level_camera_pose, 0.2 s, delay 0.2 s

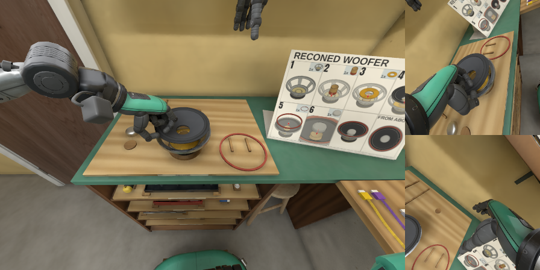R 105 51 409, 0 100 0, -11 0 99, 96, tips 15 -12 123, 21 106 124, 4 106 125, -13 107 122, -28 104 102. L -103 264 255, 6 100 1, -75 6 -66, 5, tips 18 -33 107, 18 -59 109, 6 -45 63, -10 -43 56, -22 -42 51. Camera 378, 2 72 70, 100 -2 0
R526513352500600500489500599096t500500500i500500500m500500500r500500500l500500500 L474566314506600501425506434005t500500500i500500500m500500500r500500500l500500500

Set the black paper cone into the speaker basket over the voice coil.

R526513353 L474567313506600501424505435000t499496497i501507496l501500500
